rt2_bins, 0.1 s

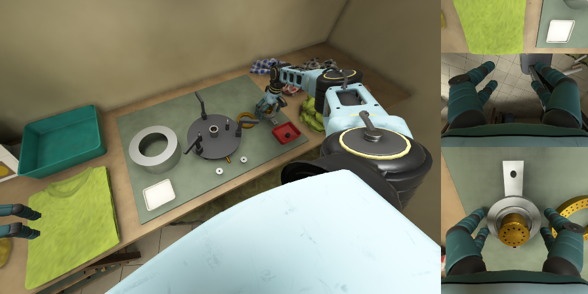R 465 -574 39, 0 0 -100, 12 99 0, 93, tips 18 -55 131, 19 55 131, -19 55 131, -19 -55 131. L 347 293 314, 0 -2 -100, -11 -99 2, 62, tips 19 39 131, 19 -39 131, -19 -39 131, -19 39 131. Base. Head -34 59. Camera 110 -39 664, 43 -29 -86, -56 -83 0

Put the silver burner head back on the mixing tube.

0 128 128 128 128 128 128 42 128 128 128 128 128 128 128 128 128 128 128 128 128 128 128 128 128 128 113 128 128 128 128 128 128 128 128 128 128 128 128 128 128 128 128 128
